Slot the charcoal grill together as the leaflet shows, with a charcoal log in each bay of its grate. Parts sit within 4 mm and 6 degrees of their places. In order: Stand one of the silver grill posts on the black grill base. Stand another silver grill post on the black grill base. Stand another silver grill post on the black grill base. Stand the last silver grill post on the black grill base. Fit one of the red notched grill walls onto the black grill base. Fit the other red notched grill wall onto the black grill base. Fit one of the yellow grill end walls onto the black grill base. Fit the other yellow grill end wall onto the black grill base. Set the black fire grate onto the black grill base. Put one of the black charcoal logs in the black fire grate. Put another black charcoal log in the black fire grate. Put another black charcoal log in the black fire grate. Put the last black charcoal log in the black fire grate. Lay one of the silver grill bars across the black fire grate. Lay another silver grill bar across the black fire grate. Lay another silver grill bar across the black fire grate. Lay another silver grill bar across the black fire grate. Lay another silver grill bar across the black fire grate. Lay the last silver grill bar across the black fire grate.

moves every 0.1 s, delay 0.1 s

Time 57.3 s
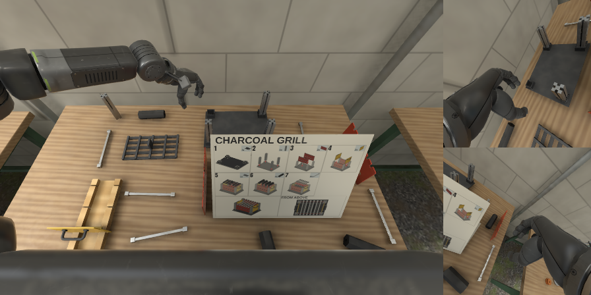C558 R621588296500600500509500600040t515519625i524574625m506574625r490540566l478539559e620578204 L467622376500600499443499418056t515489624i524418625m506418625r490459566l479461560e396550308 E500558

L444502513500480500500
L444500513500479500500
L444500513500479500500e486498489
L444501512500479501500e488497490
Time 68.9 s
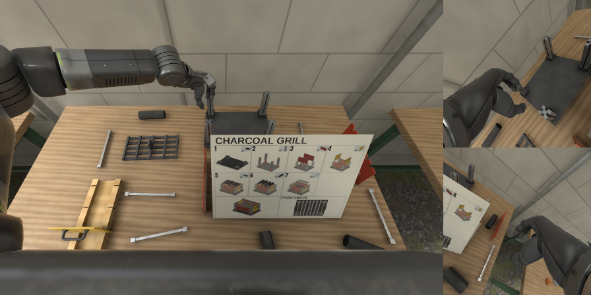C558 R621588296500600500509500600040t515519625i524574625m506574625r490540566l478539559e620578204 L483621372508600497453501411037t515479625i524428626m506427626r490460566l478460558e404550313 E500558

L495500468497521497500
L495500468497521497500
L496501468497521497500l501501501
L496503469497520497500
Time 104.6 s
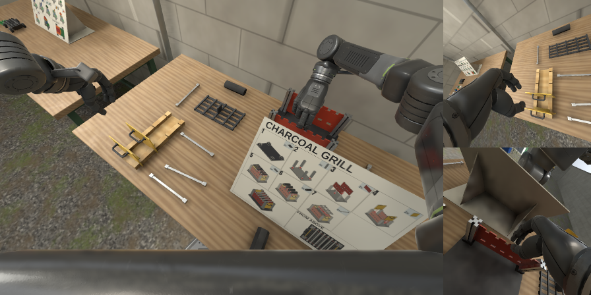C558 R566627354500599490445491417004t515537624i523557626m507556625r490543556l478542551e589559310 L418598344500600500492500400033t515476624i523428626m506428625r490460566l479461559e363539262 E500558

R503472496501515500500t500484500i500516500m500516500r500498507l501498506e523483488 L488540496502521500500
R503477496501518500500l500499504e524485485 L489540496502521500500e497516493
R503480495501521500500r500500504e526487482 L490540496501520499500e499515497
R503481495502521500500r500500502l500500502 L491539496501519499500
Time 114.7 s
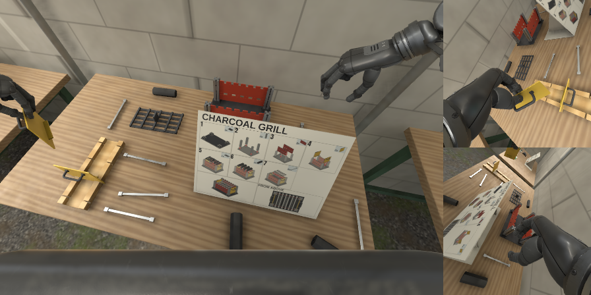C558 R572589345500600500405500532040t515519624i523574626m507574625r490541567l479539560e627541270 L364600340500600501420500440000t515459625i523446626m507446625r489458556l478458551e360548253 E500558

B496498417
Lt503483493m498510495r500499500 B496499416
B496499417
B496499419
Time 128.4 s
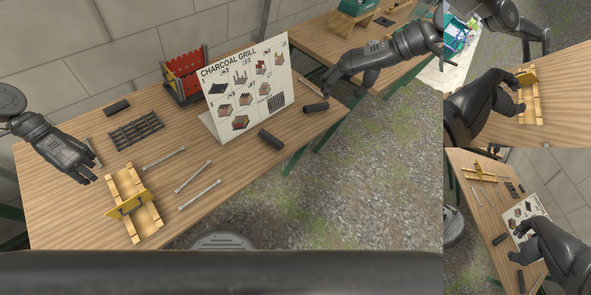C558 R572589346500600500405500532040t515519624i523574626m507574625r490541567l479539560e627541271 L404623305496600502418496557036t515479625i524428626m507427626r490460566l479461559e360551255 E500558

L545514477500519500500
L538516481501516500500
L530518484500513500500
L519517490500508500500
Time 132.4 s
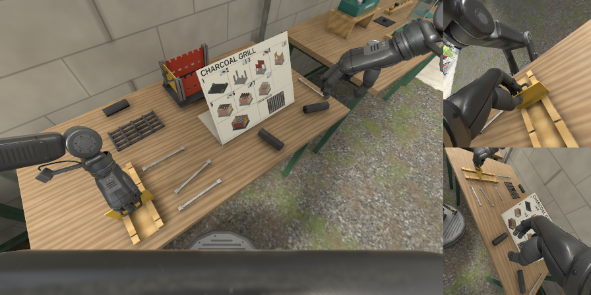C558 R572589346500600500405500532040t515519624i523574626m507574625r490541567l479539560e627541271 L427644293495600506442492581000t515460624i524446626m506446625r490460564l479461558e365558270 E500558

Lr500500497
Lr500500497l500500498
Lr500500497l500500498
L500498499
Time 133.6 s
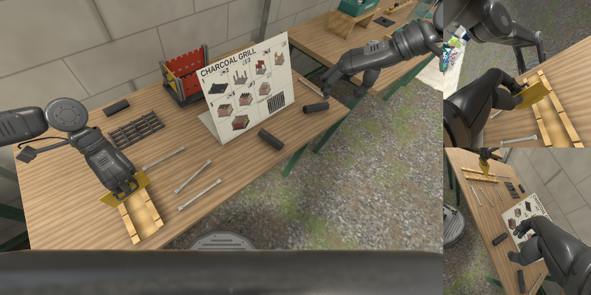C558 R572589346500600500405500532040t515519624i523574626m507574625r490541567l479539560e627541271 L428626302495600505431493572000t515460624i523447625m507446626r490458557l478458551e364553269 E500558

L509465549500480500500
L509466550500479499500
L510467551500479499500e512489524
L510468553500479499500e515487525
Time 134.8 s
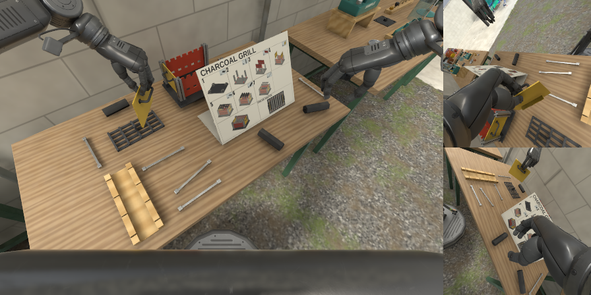C558 R572588345500600500405500532040t515519624i523574626m507574625r490541567l479539560e627541270 L439595359496600499400496502000t515460624i523447625m507447626r490458556l478458551e381542295 E500558

L500497503
hold
Lt501484493i499508497m499508495r500499500
hold
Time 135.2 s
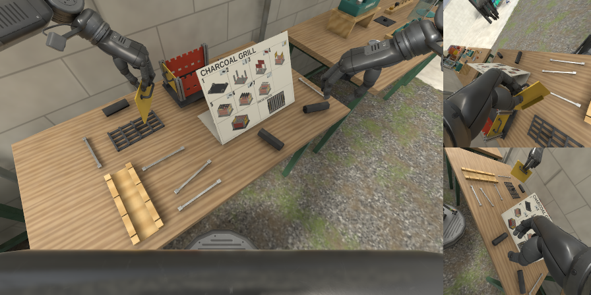C558 R572588345500600500405500532040t515519624i523574626m507574625r490541567l479539560e627541270 L440594361496600500400496500000t515460624i524447625m507446626r490458556l478458551e383542296 E500558

hold
hold
hold
L499497497
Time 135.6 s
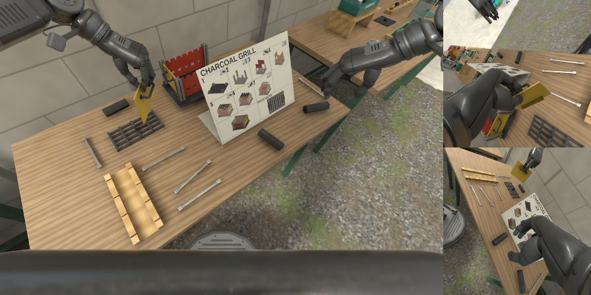C558 R572588345500600500405500532040t515519624i523574626m507574625r490541567l479539560e627541270 L440594361496600500400496501000t515460624i525447625m507446625r490457556l478458551e383542296 E500558

hold
hold
L500498499
hold
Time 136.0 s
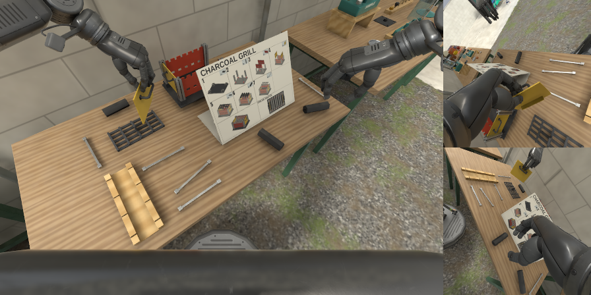C558 R572588345500600500405500532040t515519624i523574626m507574625r490541567l479539560e627541270 L439594361496600500400496501000t515460624i525447625m507446625r490457556l478458551e382542296 E500558

hold
B502499500
B509496500
B520491500
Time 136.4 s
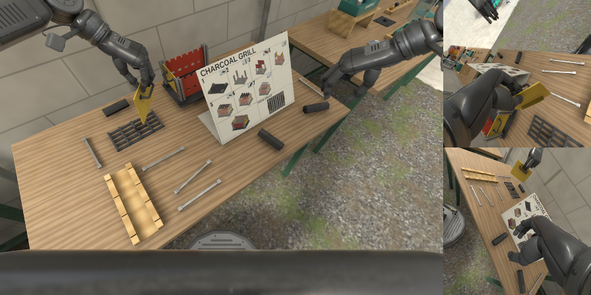C558 R572588346500600500405500532040t515519624i523574626m507574625r490541567l479539560e627541271 L440594361496600500400496501000t515460624i525447625m507446625r490457556l478458551e383542297 E500558

B531487499
B539483499
B546480499
B551477499
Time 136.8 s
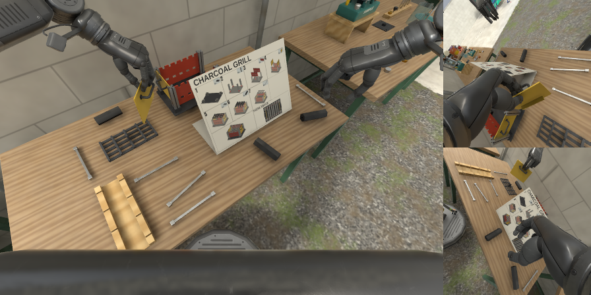C558 R572588346500600500405500532040t515519624i523574626m507574625r490541567l479539560e626541269 L440594361496600500400496501000t515460624i525447625m507446625r490457556l478458551e382542295 E500558

B555476499
B556476499
B556476499
B552477499
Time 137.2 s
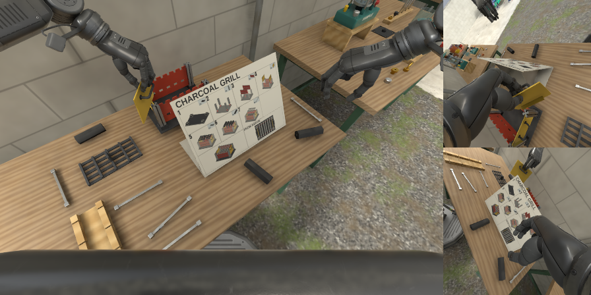C558 R571588345500600500405500532040t515519624i523574626m507574625r490541567l479539560e625541267 L439594361496600500400496501000t515460624i525447625m507446625r490457556l478458551e381542293 E500558

B548479499
B541482499
B533486499
B523490500
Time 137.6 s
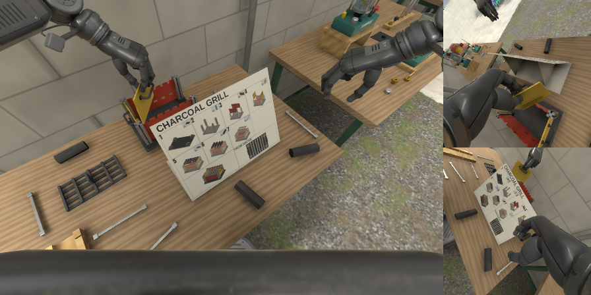C558 R571589344499600500405500532040t515519624i523574626m507574625r490541567l479539560e626541266 L439594360495600500400495501000t515460624i525447625m507446625r490457556l478458551e381542292 E500558

B514494500
hold
Lt502484494i497507497
hold
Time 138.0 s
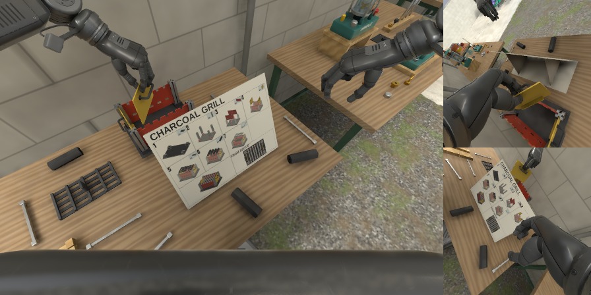C558 R571588344500600500405500532040t515519624i523574626m507574625r490541567l479539560e627541268 L439594360496600500400496501000t515460624i525447625m507446625r490457556l478458551e381542294 E500558

hold
hold
hold
hold
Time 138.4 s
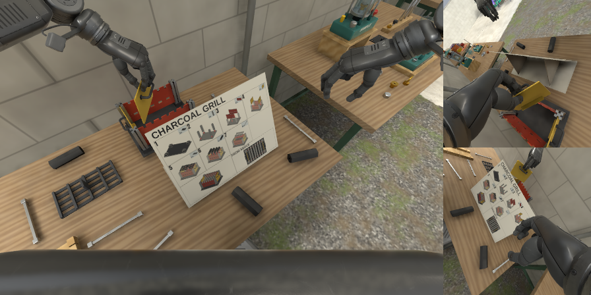C558 R572588345500600500405500532040t515519624i523574626m507574625r490541567l479539560e627541270 L440594361496600500400496501000t515460624i523447625m507447625r490457556l478458551e383542296 E500558

hold
hold
L501497502500498500500
L504498508500494500500
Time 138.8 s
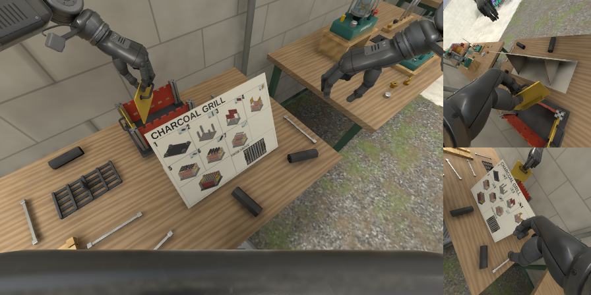C558 R572588345500600500405500532040t515519624i523574626m507574625r490541567l479539560e627541270 L440594361496600500400496500000t515460624i523447625m507447625r490457556l478458551e382542296 E500558

L509498518500489499500
R500500500 L513498527500485499500
L517498535500482499500
L520499540500480499500e527496521
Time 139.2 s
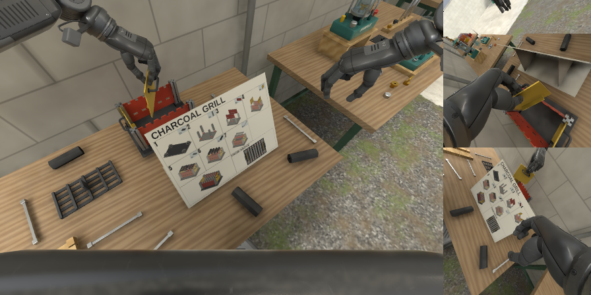C558 R572588345500600500405500532040t515519624i523574626m507574625r490541567l479539560e627541270 L443594369497600499401497485000t515460624i523447625m507447625r490457556l478458551e386542299 E500558

L521501541501479499500
L521504541501479500500
L519508539501480500500
L517512535501482499500
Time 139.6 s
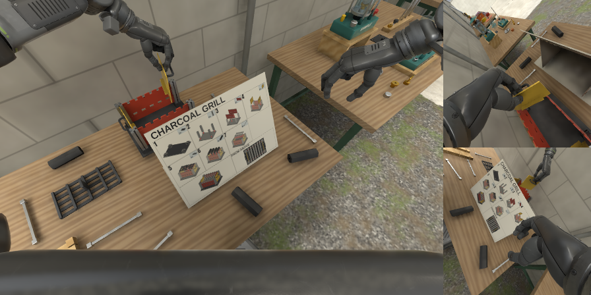C558 R571588345500600500405500532040t515519624i523574626m507574625r490541567l479539560e627541270 L452596385498600498409497458000t515460624i523447625m507447625r490457556l478458551e397542307 E500558

L513513527501485499500
L509512518501490500500
L504508510501494500500
L501504504
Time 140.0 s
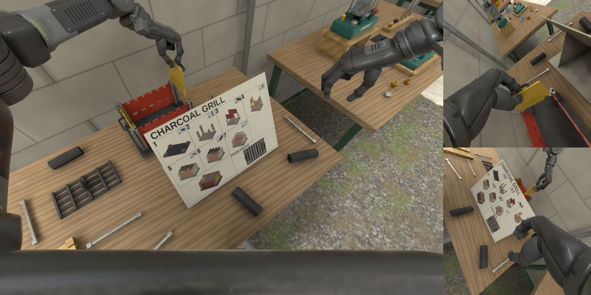C558 R571588345500600500405500532040t515519624i523574626m507574625r490541567l479539560e627541270 L457601395499600498418498443000t515460624i523447625m507447625r490457556l478458551e407545313 E500558

hold
hold
hold
hold
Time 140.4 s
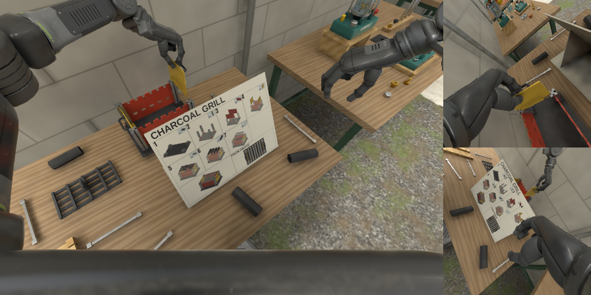C558 R572588345500600500405500532040t515519624i523574626m507574625r490541567l479539560e627541270 L457602396499600498419498441000t515460624i523447625m507447625r490457556l478458551e408546313 E500558

hold
L499499498
L498501498501499499500
L498505498503499498500
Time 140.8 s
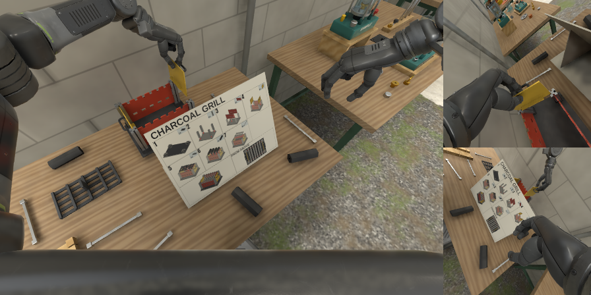C558 R572588345500600500405500532040t515519624i523574626m507574625r490541567l479539560e627541270 L457603396500600498419499441000t515460624i523447625m507447625r490457556l478458551e408546313 E500558

L497508499504499497500
L498507499e496505498
L498504499e499501498
L499500498e500499499
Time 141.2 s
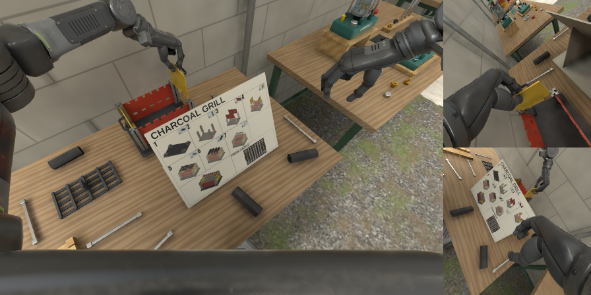C558 R572588345500600500405500532040t515519624i523574626m507574625r490541567l479539560e627541270 L457606397502600502420503440000t515460624i523447625m507447625r490457556l478458551e405548312 E500558

hold
hold
hold
hold
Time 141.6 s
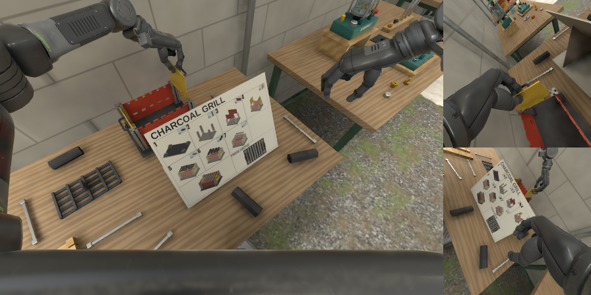C558 R571588345500600500405500532040t515519624i523574626m507574625r490541567l479539560e627541270 L456607396502600502420503440000t515460624i523447625m507447625r490457556l478458551e405548312 E500558

hold
L500498499501500499500
L500498499501499498500
L500499499502499498500
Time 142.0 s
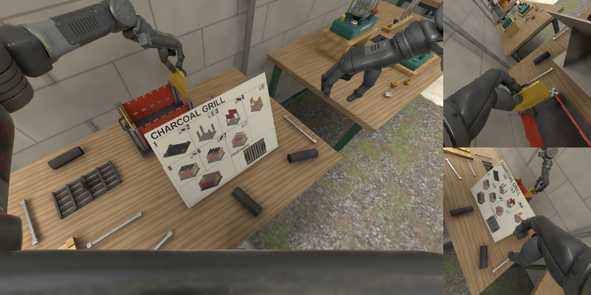C558 R572588345500600500405500532040t515519624i523574626m507574625r490541567l479539560e627541270 L457607396503600503420504440000t515460624i523447625m507447625r490457556l478458551e405548312 E500558

L499500499502500498500
L499503499
L499505499501500499500
L499506498
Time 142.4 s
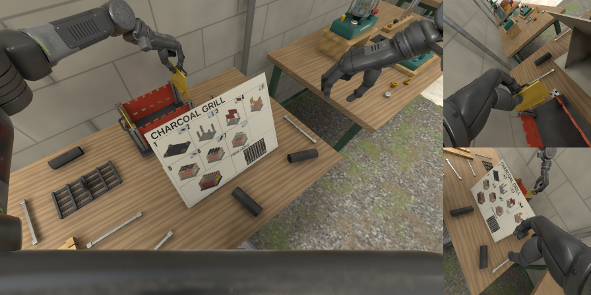C558 R572588345500600500405500532040t515519624i523574626m507574625r490541567l479539560e627541270 L457608397505600505420507440000t515460624i523447625m507447625r490457556l478458551e404549311 E500558

L499506498
L499503499
L499501499
hold
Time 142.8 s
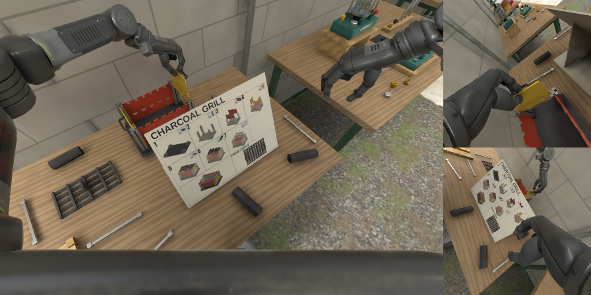C558 R572588345500600500405500532040t515519624i523574626m507574625r490541567l479539560e627541270 L457611397505600505420507440000t515460624i523447625m507447625r490457556l478458551e404551311 E500558

hold
hold
L499501499
L499506499
L500515498
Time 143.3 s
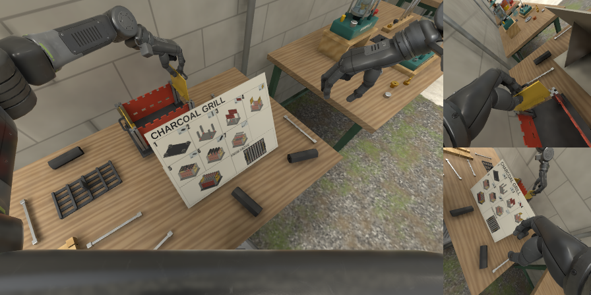C558 R571588345500600500405500532040t515519624i523574626m507574625r490541567l479539560e627541270 L457612397505600505420507440000t515460624i523447625m507447625r490457556l478458551e404552311 E500558

L500522498
L500529498e506516501
L499533499e509518502
L499533499501500500500e509519502
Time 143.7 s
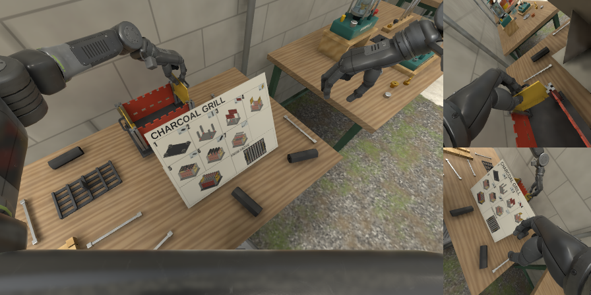C558 R572588345500600500405500532040t515519624i523574626m507574625r490541567l479539560e627541270 L457622397505600505420507440000t515460624i523447625m507447625r490457556l478458551e405557312 E500558

L499529499
L500521498t501484494i499507498
L500514498
L499507499
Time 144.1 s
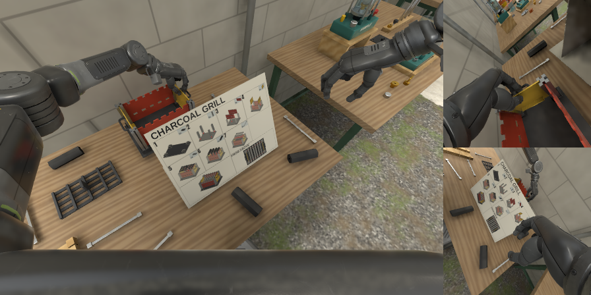C558 R571589345500600500405500532040t515519624i523574626m507574625r490541567l479539560e627541270 L457633396505600505420507440000t515460624i524447626m507447625r490457556l478458551e408564312 E500558

hold
hold
hold
Lt500488496i499505498m499506497
L500497498t500496499i500502499m499502499
